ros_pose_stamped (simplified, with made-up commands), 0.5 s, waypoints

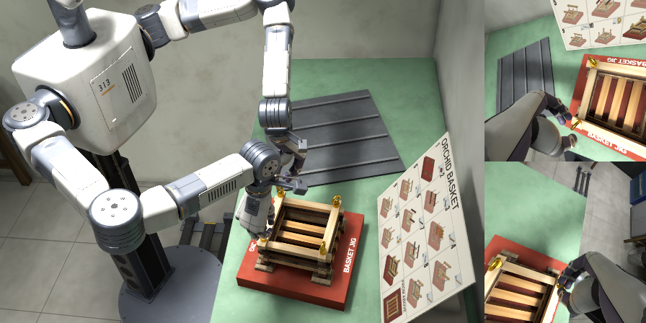R 541 -47 222, -3 47 -88, -7 -88 -47, 3, tips 16 41 121, 23 59 124, 6 59 124, -10 40 65, -21 39 58. L 496 111 215, -27 -39 -88, -38 -79 47, 23, tips 16 -27 125, 23 -66 126, 7 -65 125, -10 -40 65, -21 -38 58. Base. Camera 968 -679 1198, -43 57 -70, 86 49 -12
right_pose: {position: {x: 0.5407, y: -0.0474, z: 0.2222}, orientation: {x: -0.970, y: 0.032, z: 0.024, w: 0.241}}
right_gripper: {position: 0.0034}
right_thumb: {thumb_x: 0.0161, thumb_y: 0.0409, thumb_z: 0.1215}
right_index: {index_x: 0.0231, index_y: 0.0594, index_z: 0.1241}
right_middle: {middle_x: 0.0063, middle_y: 0.0593, middle_z: 0.1235}
right_ring: {ring_x: -0.0099, ring_y: 0.0402, ring_z: 0.0649}
right_little: {little_x: -0.0213, little_y: 0.0393, little_z: 0.0583}
left_pose: {position: {x: 0.4965, y: 0.1108, z: 0.2149}, orientation: {x: 0.943, y: -0.225, z: -0.088, w: 0.228}}
left_gripper: {position: 0.0231}
left_thumb: {thumb_x: 0.0157, thumb_y: -0.0272, thumb_z: 0.1249}
left_index: {index_x: 0.0234, index_y: -0.0657, index_z: 0.1257}
left_middle: {middle_x: 0.0065, middle_y: -0.0650, middle_z: 0.1250}
left_ring: {ring_x: -0.0101, ring_y: -0.0395, ring_z: 0.0647}
left_little: {little_x: -0.0213, little_y: -0.0384, little_z: 0.0577}
base: {forward: 0.0000, left: 0.0000, turn_left: 0.000}

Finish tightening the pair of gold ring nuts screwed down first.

right_pose: {position: {x: 0.5243, y: -0.0501, z: 0.2130}, orientation: {x: -0.967, y: -0.071, z: 0.050, w: 0.238}}
right_gripper: {position: 0.0183}
right_thumb: {thumb_x: 0.0150, thumb_y: 0.0300, thumb_z: 0.1239}
right_index: {index_x: 0.0234, index_y: 0.0627, index_z: 0.1249}
right_middle: {middle_x: 0.0064, middle_y: 0.0636, middle_z: 0.1246}
right_ring: {ring_x: -0.0099, ring_y: 0.0402, ring_z: 0.0665}
right_little: {little_x: -0.0210, little_y: 0.0393, little_z: 0.0591}
left_pose: {position: {x: 0.5807, y: 0.1212, z: 0.2235}, orientation: {x: 0.949, y: 0.201, z: 0.015, w: 0.244}}
left_gripper: {position: 0.0197}
left_thumb: {thumb_x: 0.0152, thumb_y: -0.0317, thumb_z: 0.1234}
left_index: {index_x: 0.0234, index_y: -0.0632, index_z: 0.1247}
left_middle: {middle_x: 0.0065, middle_y: -0.0655, middle_z: 0.1249}
left_ring: {ring_x: -0.0101, ring_y: -0.0405, ring_z: 0.0664}
left_little: {little_x: -0.0214, little_y: -0.0386, little_z: 0.0590}
base: {forward: -0.0001, left: 0.0001, turn_left: 0.000}
